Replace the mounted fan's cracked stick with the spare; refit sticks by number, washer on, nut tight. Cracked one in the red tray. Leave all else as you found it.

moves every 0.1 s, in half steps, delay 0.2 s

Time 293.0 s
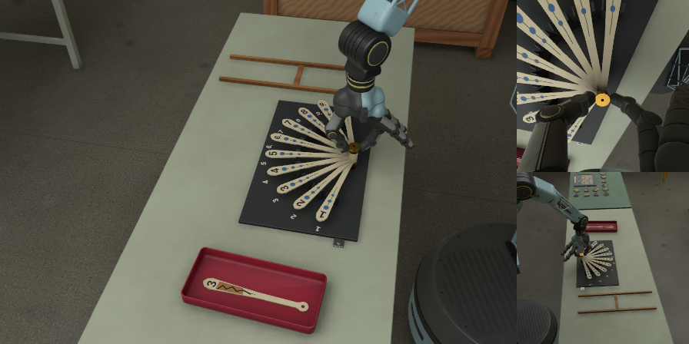C545 R548729504500600500600500506022t500476676i530621660m500521678r470625657e616575541

Rt500518493i500496503m500475489r500493506
Rt500519493i500493505m500473488r500492506
Rt500519493i500495504m500472488r500492506
Ri500497502r500492506
Ri500499501r500492505
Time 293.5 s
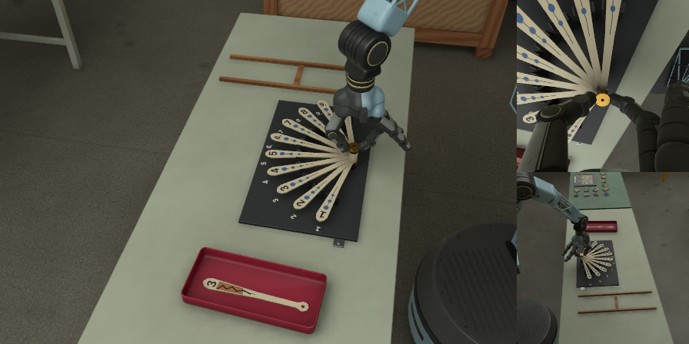C545 R548729504501600500600499506019t500477675i530613667m500520678r470618662e616575541

Rr500492505
R500498500500512500500i500497502r500492505
R500500500500532500500i500498501r500492505
R500500500500560500500r500492505
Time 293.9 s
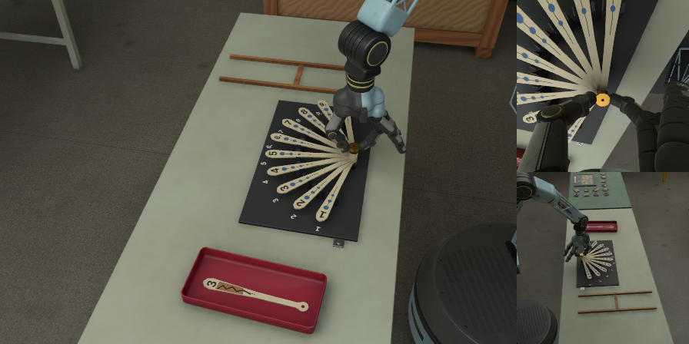C545 R548729504501600500600499506018t500478675i530609669m500520678r470608669e616575541

R502500500502584500500i500498501m500472487r500493503
R500500500502598500500i500496502
R500500500502604500500
R500500500500604500500i500496502r500498501
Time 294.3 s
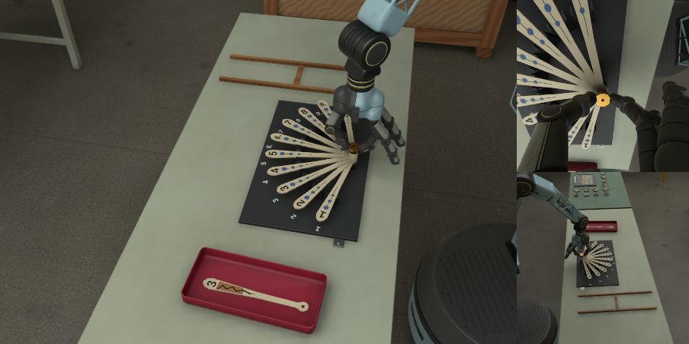C545 R548729504500600500594500466018t500478675i530607671m500520678r470598675e616573536

R500500500500604500500i500496502
R500500500502604500500
R500500500502604498500i500496502
R500500500502604498500
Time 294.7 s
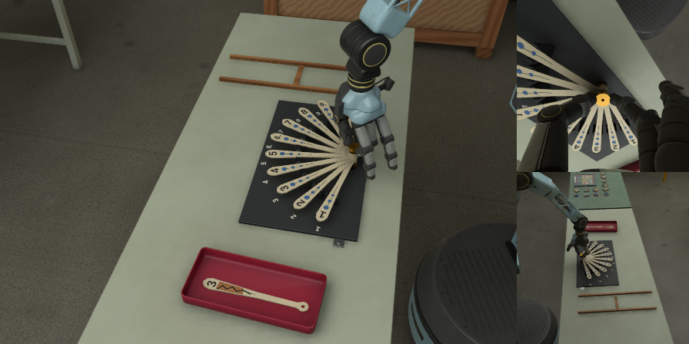C545 R548729504500600499545499411018t500478675i530602673m500520678r470595676e616570526

R500500502500604500500
R500498502502604500500i500498501
R500498502502604500500
R498500502502604500500
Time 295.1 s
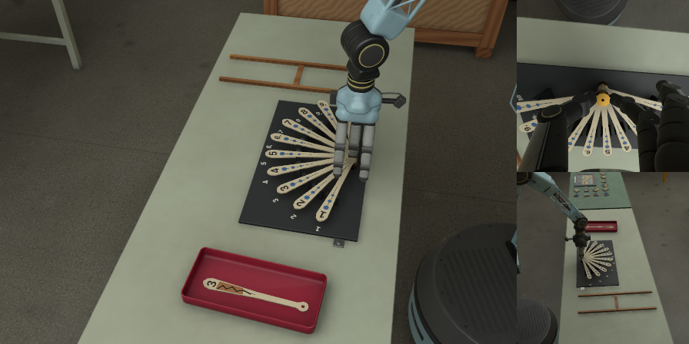C545 R548729504500600499470499404018t500478675i530598675m500520678r470595676e616568516

R500498502502602500500
R500498502502600500500
R500500502500598500500
R500500502500598500500
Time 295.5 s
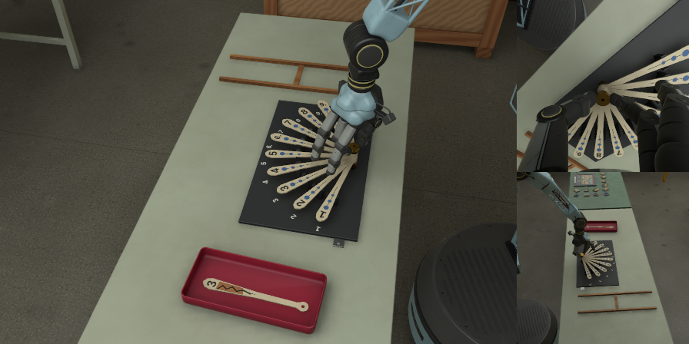C545 R548729504500600500413500451018t500478675i530597676m500520678r470595676e616568508

R500498502502598498500
R500498502502600498500
R500500502502600500500
R500498502502598500500
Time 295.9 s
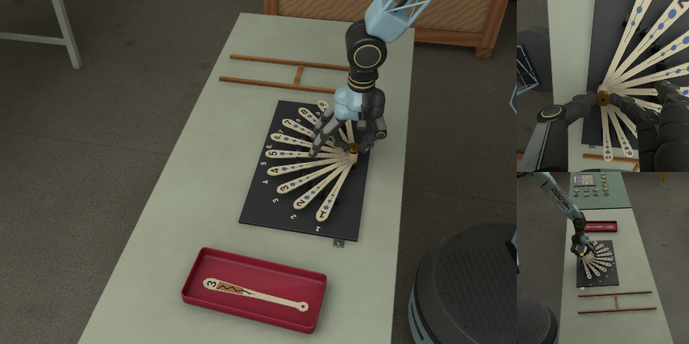C545 R548729504500600500402500521018t500478676i530597676m500520678r470595676e616567500

R502498502502598500500
R502500502500602500500
R502498502500604500500
R502498502502604500500
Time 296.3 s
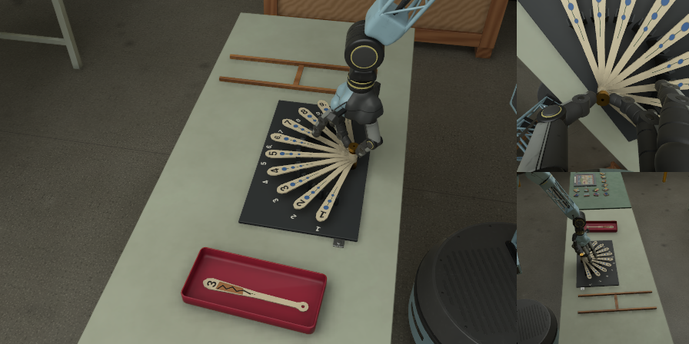C545 R548729504500600500441500581018t500478676i530597676m500520678r470595676e616568491

R502498502502602500500
R502498502502602500500
R502500500500604500500
R502498500500604500500
